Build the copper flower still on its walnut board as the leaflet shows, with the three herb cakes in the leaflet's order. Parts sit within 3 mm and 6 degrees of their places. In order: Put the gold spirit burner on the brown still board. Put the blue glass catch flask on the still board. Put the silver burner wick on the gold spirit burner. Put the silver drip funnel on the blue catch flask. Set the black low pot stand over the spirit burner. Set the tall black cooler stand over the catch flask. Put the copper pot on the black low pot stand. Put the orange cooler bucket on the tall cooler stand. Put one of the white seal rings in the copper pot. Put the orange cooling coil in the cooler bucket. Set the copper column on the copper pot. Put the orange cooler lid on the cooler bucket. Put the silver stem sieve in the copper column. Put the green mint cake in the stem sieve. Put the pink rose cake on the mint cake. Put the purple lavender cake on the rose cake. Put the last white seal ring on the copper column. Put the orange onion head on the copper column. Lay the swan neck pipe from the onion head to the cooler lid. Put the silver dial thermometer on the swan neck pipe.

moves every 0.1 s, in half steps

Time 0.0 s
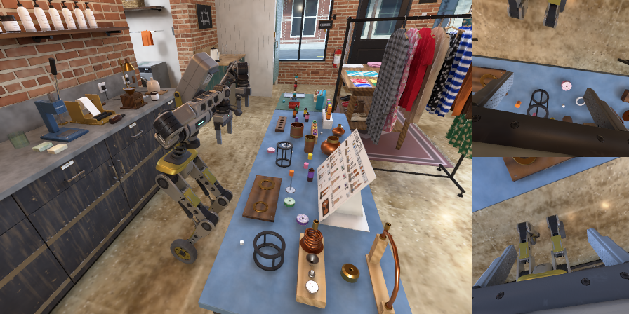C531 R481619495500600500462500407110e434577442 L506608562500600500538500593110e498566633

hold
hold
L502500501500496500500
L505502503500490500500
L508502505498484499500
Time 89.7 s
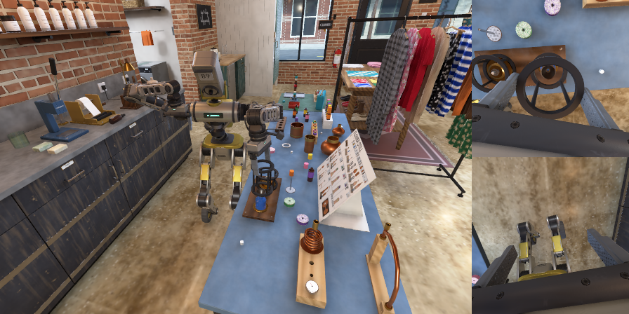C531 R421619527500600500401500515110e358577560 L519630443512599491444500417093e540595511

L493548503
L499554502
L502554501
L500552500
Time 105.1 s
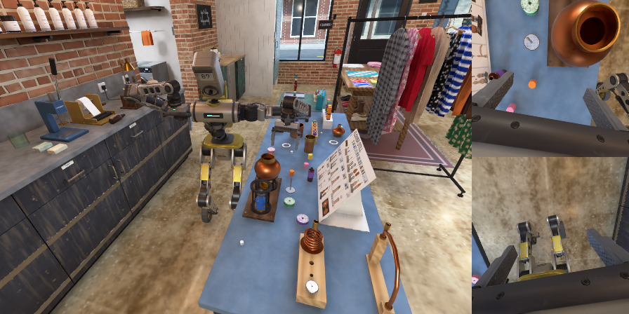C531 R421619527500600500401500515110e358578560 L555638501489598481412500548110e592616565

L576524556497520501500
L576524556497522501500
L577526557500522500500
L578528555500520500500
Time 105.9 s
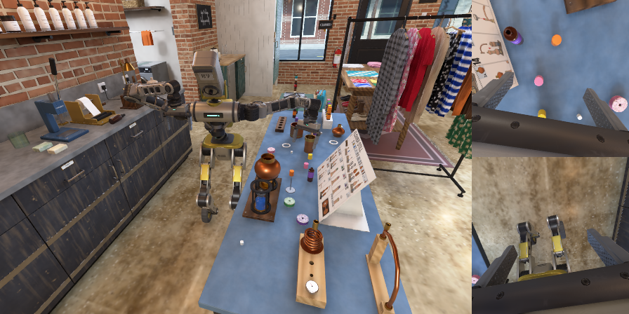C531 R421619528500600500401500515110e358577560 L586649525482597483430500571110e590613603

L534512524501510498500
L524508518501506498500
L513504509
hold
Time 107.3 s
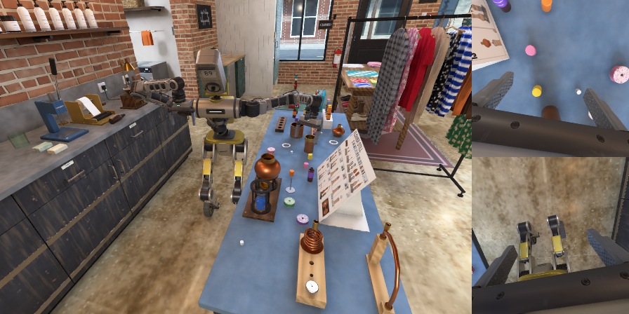C531 R423619547500600500401500516110e361577580 L593651546482597484433500574110e592613624

B442500497
B438500496
B435501496
B433501497
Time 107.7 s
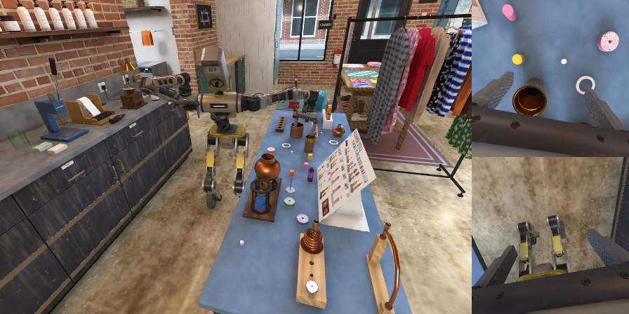C531 R427619575500600500401500517110e365577608 L597651572482597484434500575110e596613650

B432500497
B433500497
B436500497
B439500497
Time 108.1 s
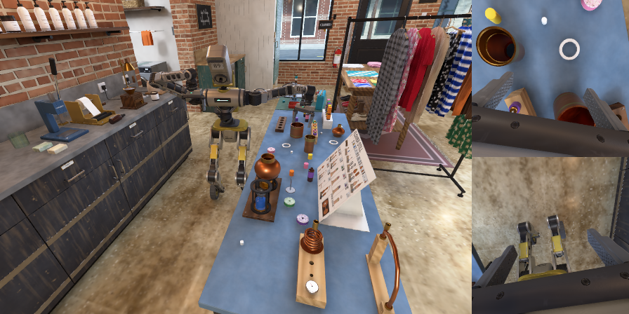C531 R432619604500600500402500518110e370577639 L602651600482597484435500576110e601613678

B444500497
B450500497
B456500498
B463500498
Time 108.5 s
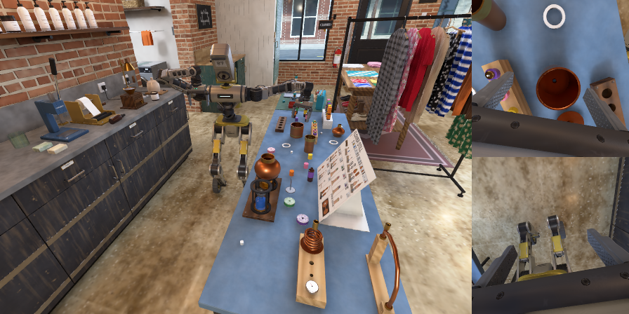C531 R435619627500600500402500519110e374577662 L605651622481597484435500576110e606613700

B472500498
B481500499
B490500500
hold
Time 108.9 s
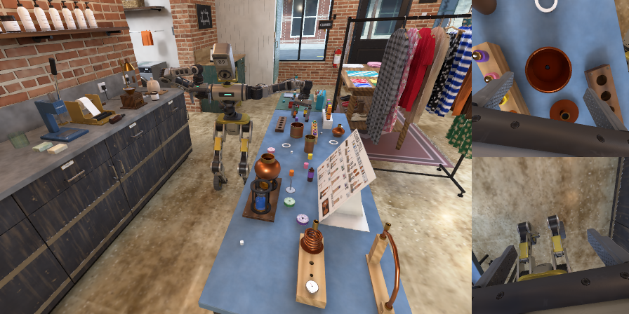C531 R437619637500600500402500519110e375577672 L607651631481597484436500576110e607613709

hold
hold
hold
hold
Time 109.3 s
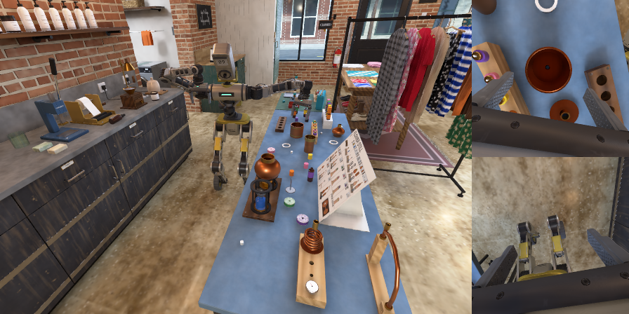C531 R437619636500600500402500519110e375577671 L607651630481597485436500576110e607613708

L498510496
L497522493
L497536491
L493544488
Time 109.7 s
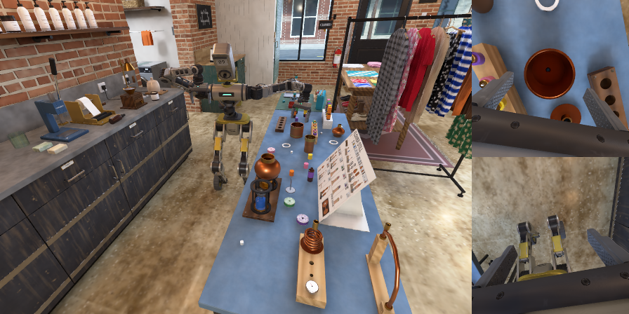C531 R437619636500600500402500519110e375577672 L606657629481597485436500577110e607613708

L492544490
L493540493
L492538495
L493536496
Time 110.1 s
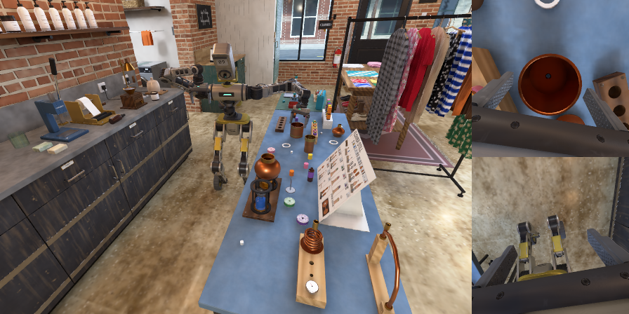C531 R437619636500600500402500519110e375577672 L604666627481597485436500576110e608613707

L495528497
L497518498e501506498
Le501510498
hold
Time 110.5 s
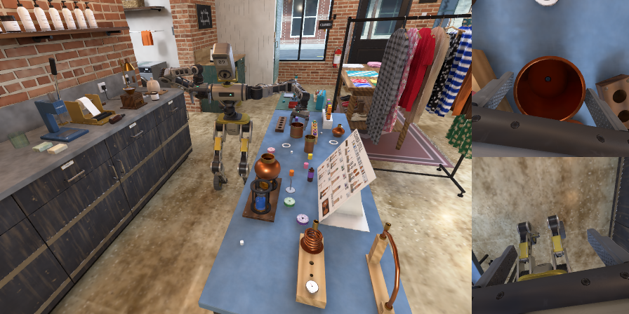C531 R437619636500600500402500519110e375577672 L603669627481597485436500577110e608614707

L501500498
hold
L500500500500500500460
L500500500500500500460
L500500500500500500460
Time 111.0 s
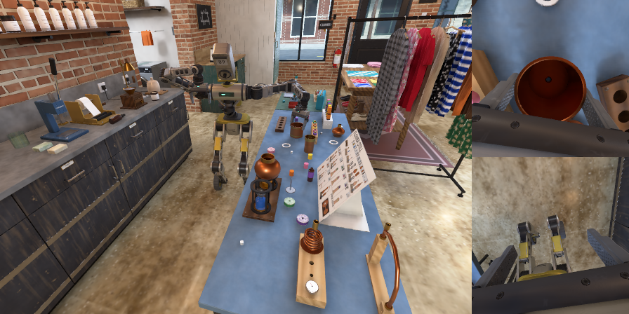C531 R437619636500600500402500519110e375577672 L603669626481597485436500577091e608614707

L500500500500500500490
L500500500500500500490
L500500500500500500490
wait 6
L499500497
hold
hold
hold
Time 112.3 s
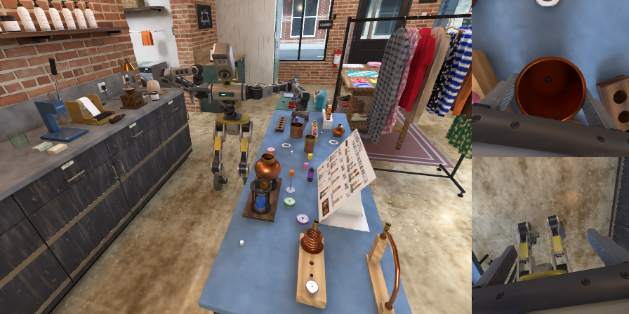C531 R437619636500600500402500519110e375577672 L603669626481597485436500577092e608614706

L500486500
L500468500
L501450503500496500500
L505436508500492500500
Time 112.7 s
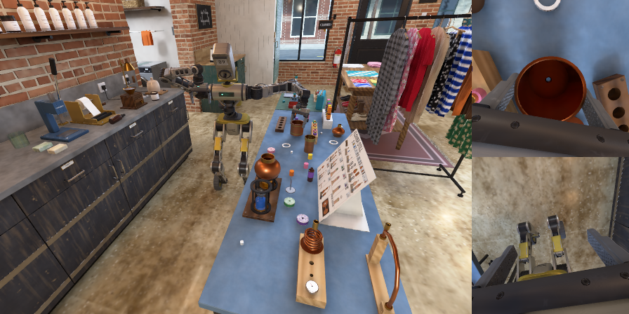C531 R437619636500600500402500519110e375577672 L603663626482597485435500576092e608614707

L512434515500482500500
L518440524500470500500
L521444530500464500500e490498527
L521442530500464500500
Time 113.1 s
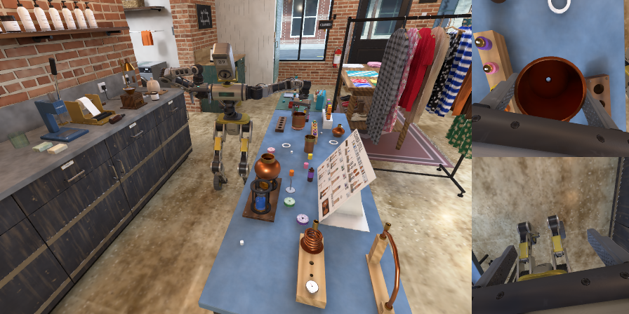C531 R437619636500600500402500519110e375577671 L607649631485597481421500561092e606612711

L522442529498464499500
L522442529500464500500
L521442530500464500500
L520446527500466500500
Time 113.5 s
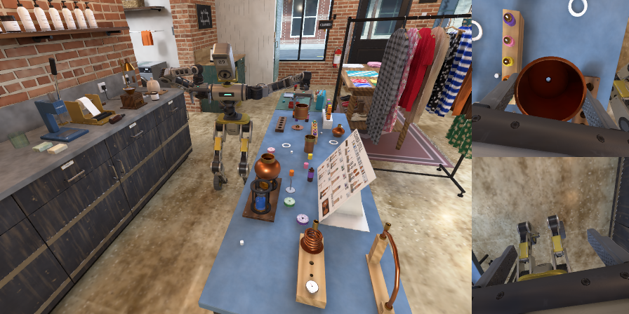C531 R437619636500600500402500519110e375577672 L612636638491597478407500537092e604609716

L518452524500470500500
L515460521500476500500
L510472514500484500500
L506482509500490500500
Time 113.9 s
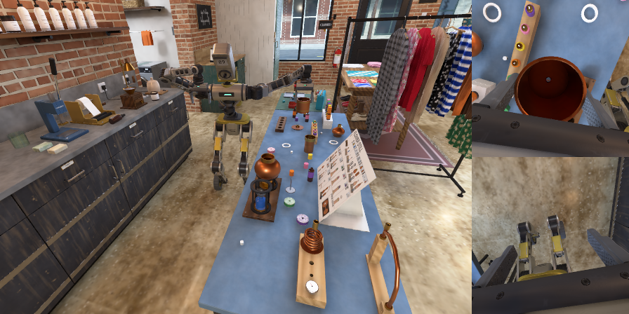C531 R437619636500600500402500519110e375577672 L615628642495597477402500519092e602606718

L504492505500494500500
hold
L500498500
hold
B501500500
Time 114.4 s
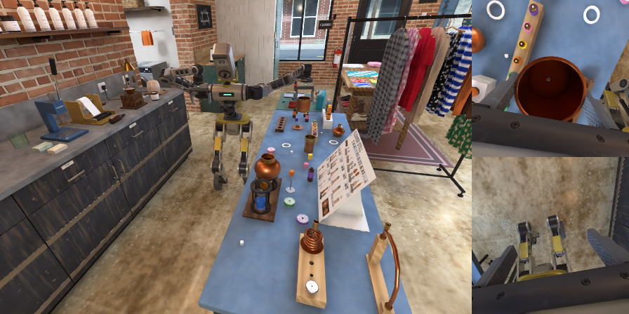C531 R437619636500600500402500519110e375577672 L616627643496597476401500516092e602605719

B504500500
B509500499
B516500497
B523500496
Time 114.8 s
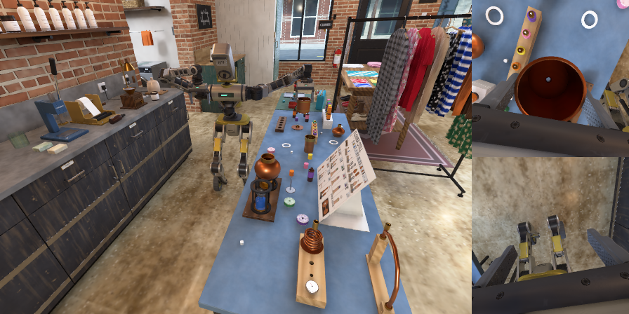C531 R435619632500600500402500520110e374577668 L614627637496597476401500517092e601605714

B530500496
B536500495
B541500494
B546500493
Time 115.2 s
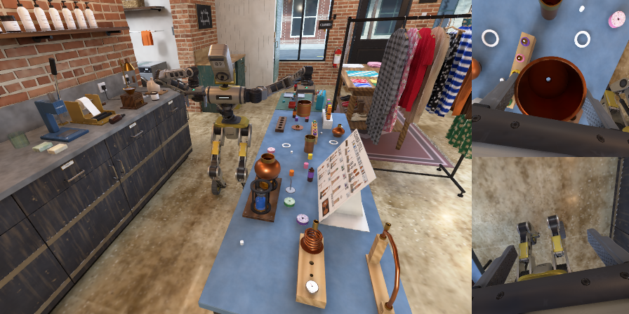C531 R431619616500600500402500521110e371577655 L610627619495597477402500518092e598605697

B551499493
B556499492
B560499491
B563500491
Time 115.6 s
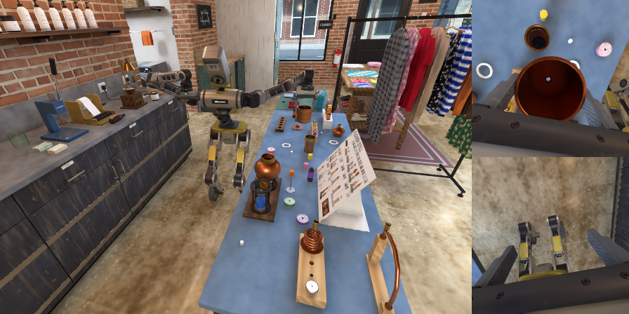C531 R423619593500600500403500524110e364577634 L602627590495597477402500521092e593605671

B566500491
B568500490
B570499490
B571499490
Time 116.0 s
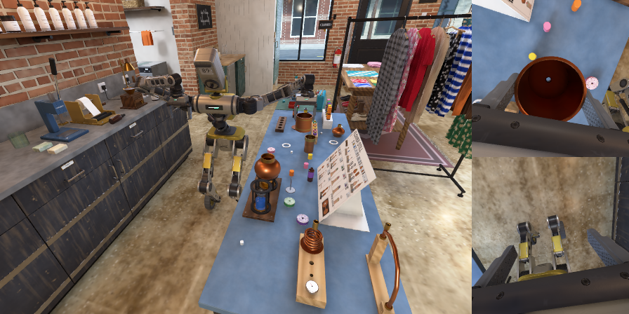C531 R414619564500600500404500527110e356577608 L592627557494597477403500524092e586605638

B571499490
B570499489
B570499489
B568500490
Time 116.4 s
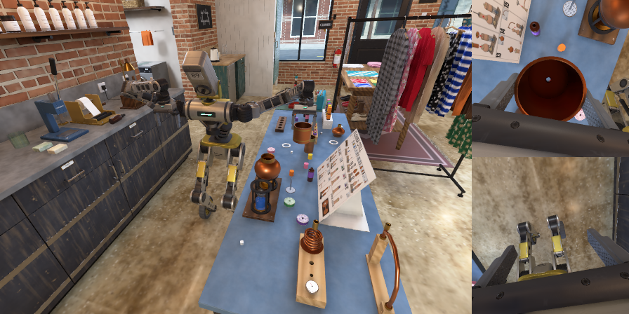C531 R402619536500600500405500530110e346577581 L581627523493597477404500527092e577605603

B566500491
B563499491
B560499491
B556500492
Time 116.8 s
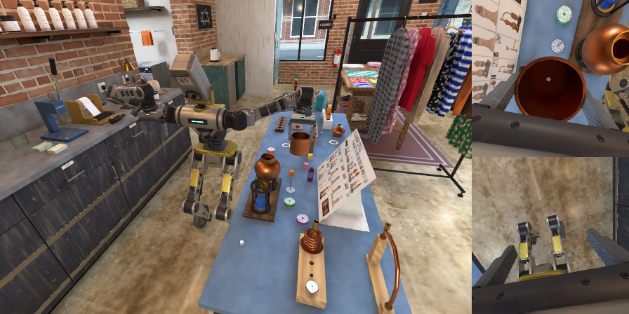C531 R392619511500600500405500532110e337577557 L570627493493597477405500530092e568605573

B552500493
B547500493
L499498502 B542500494
B536500495
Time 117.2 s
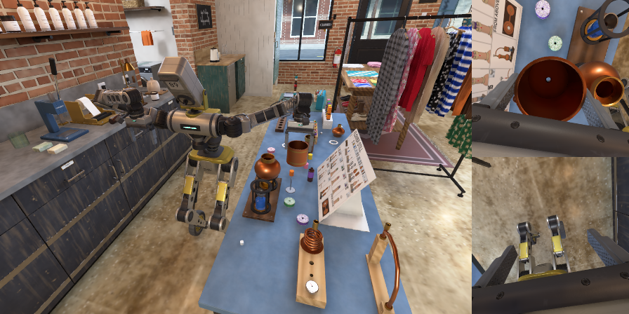C531 R384619493500600500406500534110e330577539 L562627471492597478405500532092e561605550

B530499496
B524499496
B517500497
B510501498
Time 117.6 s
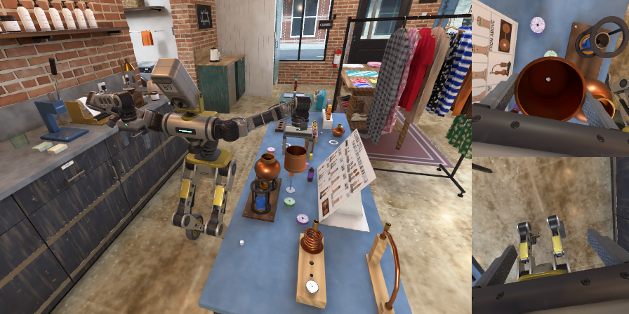C531 R380619485500600500406500535110e326577530 L557627461492597478405500533092e557605539

hold
hold
hold
hold
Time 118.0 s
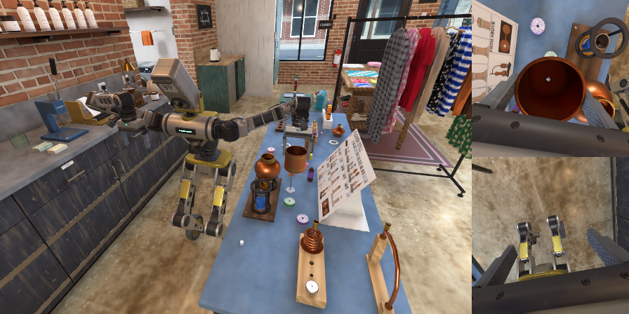C531 R380619485500600500406500535110e325577530 L557627461492597478405500533092e557605538

hold
L487498494500496500500
L475498486500492500500
L459498478500486500500
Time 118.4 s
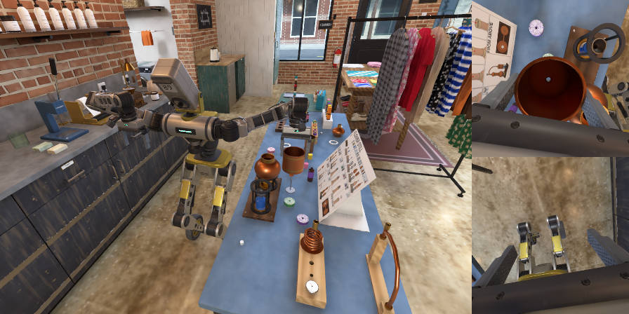C531 R380619485500600500406500535110e325577530 L554627459493597477404500528092e557605537

L446498472500484500500
L443500470500484500500
L449502472500484500500
L464506479499488502500
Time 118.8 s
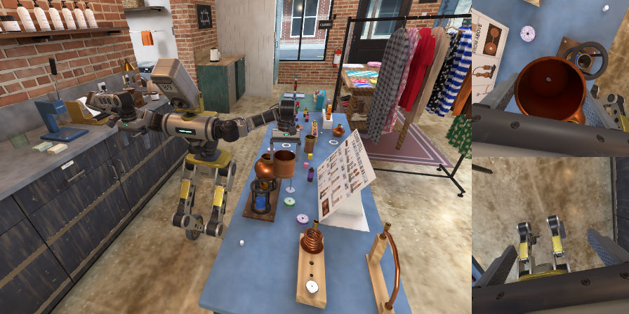C531 R380619485500600500406500535110e325577530 L542627452496597477401500516092e558601531

L479506489499492502500
L491504496
hold
hold
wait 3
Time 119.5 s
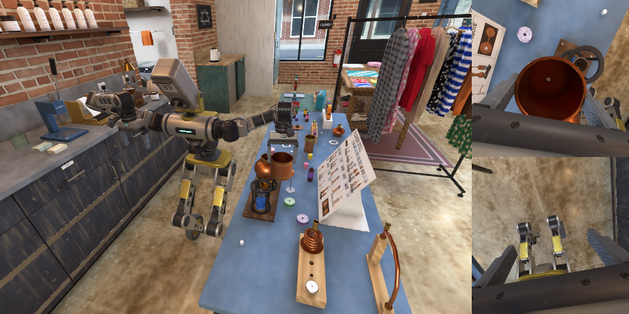C531 R380619485500600500406500535110e325577530 L540629451496597476401499514092e558601530

hold
L501498503
hold
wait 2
L489498495
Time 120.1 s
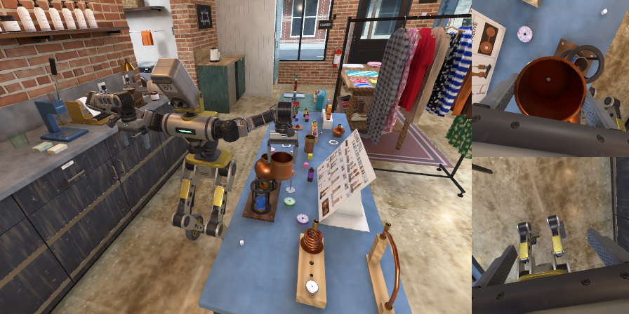C531 R380619485500600500406500535110e325577530 L540628452496597476401499514092e558601530

L477498492499500497500
L462498485
L453498481
L443500477e507502452
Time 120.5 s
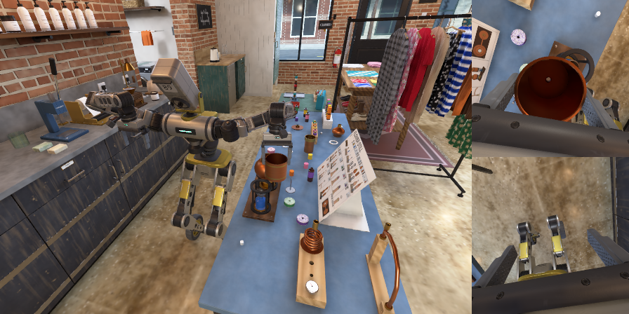C531 R380619485500600500406500535110e325577530 L533628449498597476401501514092e559600525

L437500476499500502500
L440504478
L450508482
L469514489
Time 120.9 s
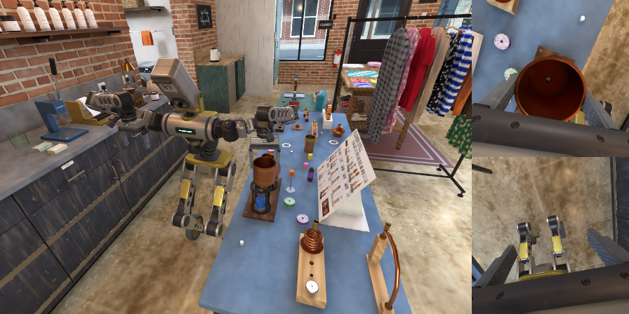C531 R380619485500600500406500535110e325577530 L520630444497597476401500514092e559601514

L487520494
L497520498
L500516500
L499512502
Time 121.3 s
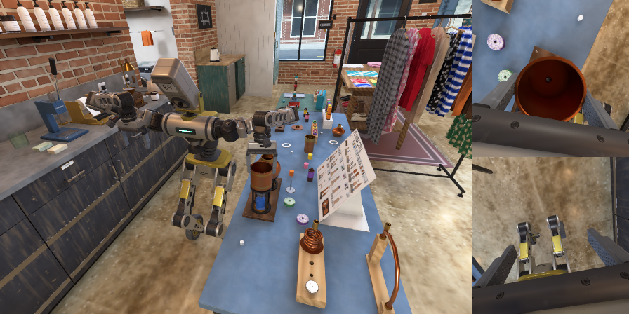C531 R380619485500600500406500535110e325577530 L518634443497597476401500514092e560601513

L499510502
L502506501
hold
hold
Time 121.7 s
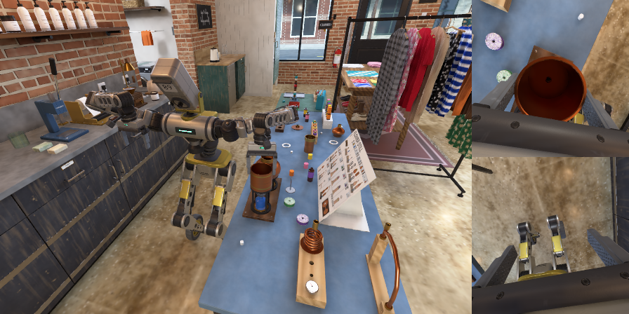C531 R380619485500600500406500535110e325577530 L518636443497597476401500514092e559601514

hold
L500500500500500500517
L498498499
hold
hold
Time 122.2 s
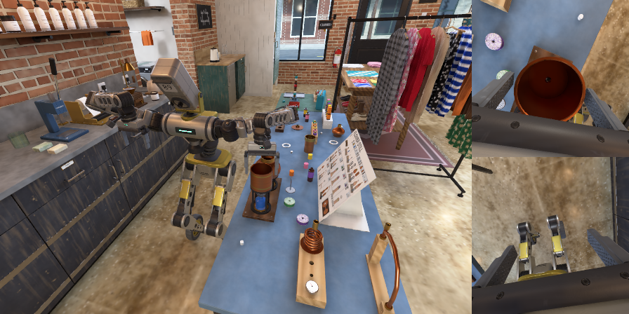C531 R380619485500600500406500535110e325577530 L518635443497597476401500514109e559601514

hold
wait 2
L500484500
L500466500
L503448499
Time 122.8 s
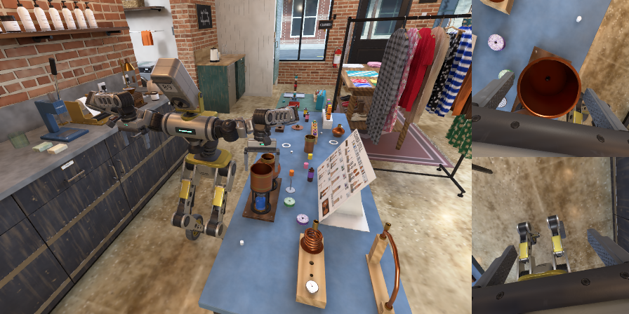C531 R380619485500600500406500535110e325577530 L518630443497597476401500514109e559601513

L513440501501496498500e497490486
L543452507503484499500e492472519
L576474511506472499460
L596498514506466499460
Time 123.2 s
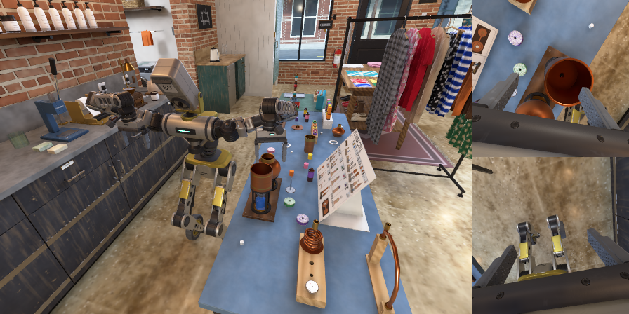C531 R380619485500600500406500535110e325578530 L530622445501598478400500499079e558596515

L601518513504462500460
L603530514506462502460
L603536514507464500460
L600540515507464500476
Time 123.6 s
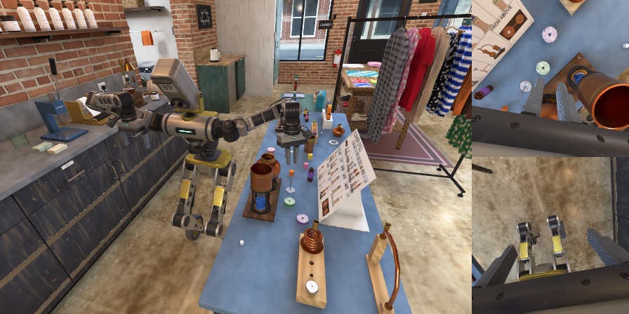C531 R380619485500600500406500535110e325577530 L553629448505599484404500471007e557595525

L597540515506464502500
L585538512504468500500
L570532510504474500500
L548522507503482499500
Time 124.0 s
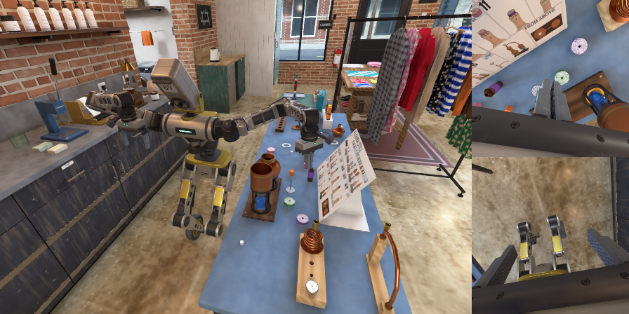C531 R380619485500600500406500535110e325578530 L570636451506599489413500450003e557595527

L528514504503490499500
L513506501
hold
hold
hold
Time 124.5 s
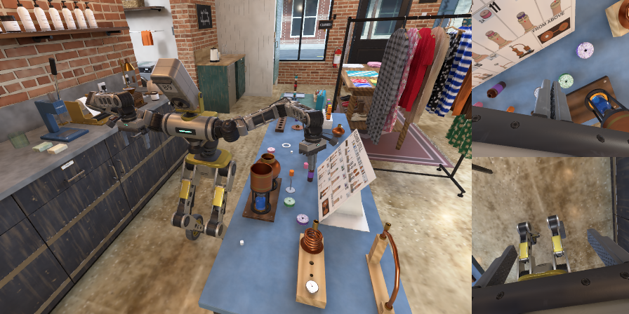C531 R380619485500600500406500535110e325577530 L573638451507599490415500448003e557595527

L500500500
B499500500
B494500501
B486500503
B476500504
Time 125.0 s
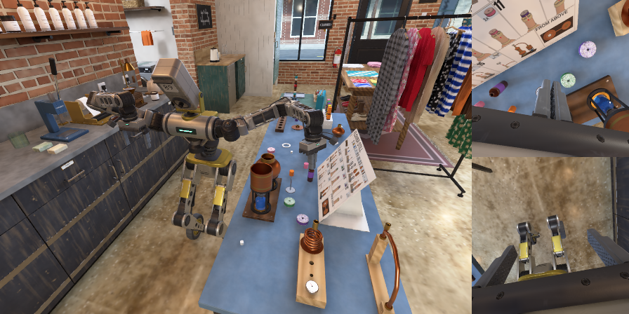C531 R381619487500600500406500535110e326577532 L574638454507599490415501447003e558595530

B467500506
B458500508
B450499509
B444499510
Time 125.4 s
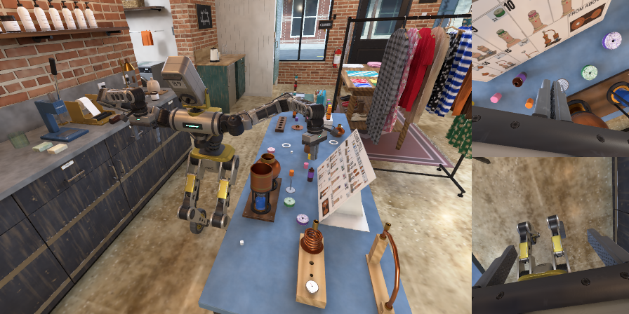C531 R389619502500600500406500533110e333577546 L583638474507599490416501445003e564595549

B440499511
B436500512
B434500512
B433499512
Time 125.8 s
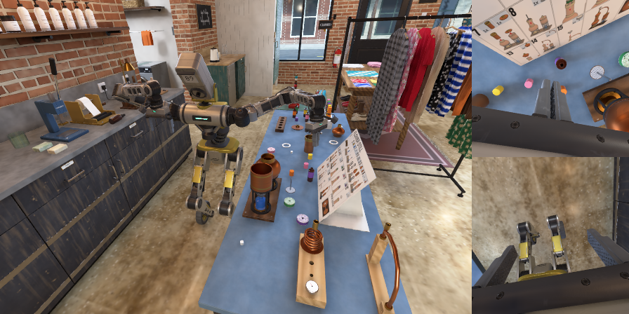C531 R400619527500600500404500529110e343577569 L595638506507599491418500442003e574595580

B435499512
B437499512
B441499511
B446500510
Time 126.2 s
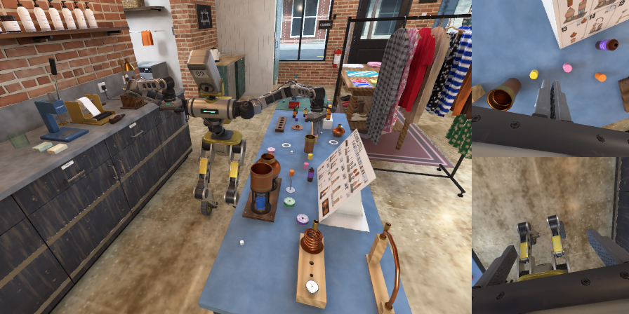C531 R410619553500600500403500526110e351577592 L606638538508599491420500440003e582595612

B453500509
B461500507
B470500506
B479500504
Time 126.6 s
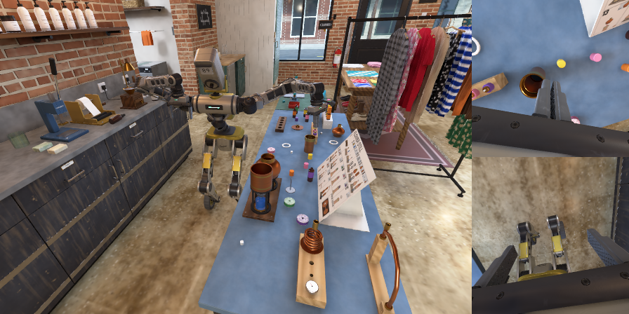C531 R416619569500600500403500524110e356577607 L612638559508599491422500438003e587595632

L499502497500498500500 B488500502
Le503508499
hold
hold
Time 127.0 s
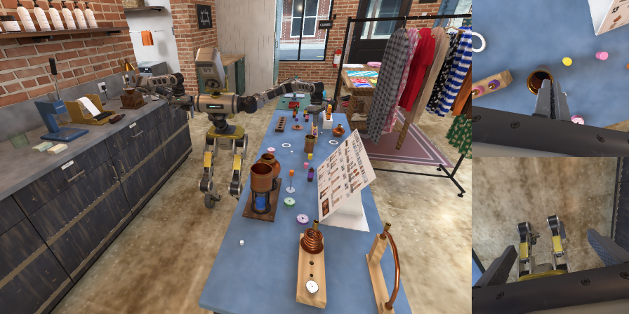C531 R417619571500600500403500523110e357578609 L613638562508599491423500437003e588596635

hold
hold
L511504509500496500500
L526510519502490501500
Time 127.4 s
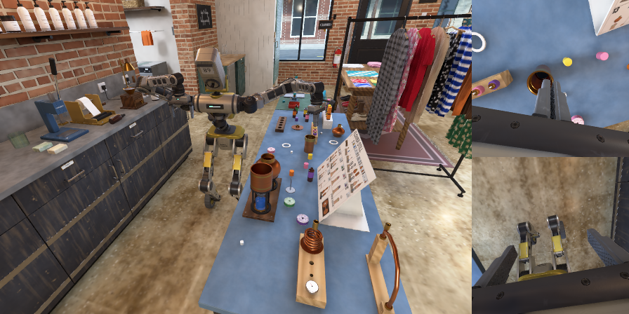C531 R417619571500600500403500523110e357578609 L614638563508599491423500436003e587596636

L540516531501484503500
L552522541502480504500
L565526551502476504500
L573530557503472502500
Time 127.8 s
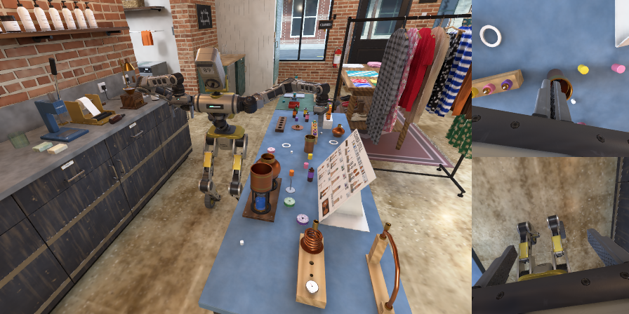C531 R417619571500600500403500523110e357578609 L625643572506600493434499425003e587597638

L576532559505470503500
L578536560504470505500
L576540559502470504500e509520489
L575540558503470502500e511524483
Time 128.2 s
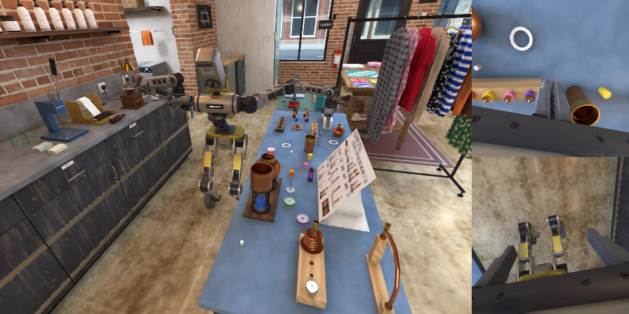C531 R417619571500600500403500523110e357578609 L642651585504600497453499412003e588599637

L574544555503472502500e516530472
L569548552502474504500
L555550540501478503500
L541546529502484501500
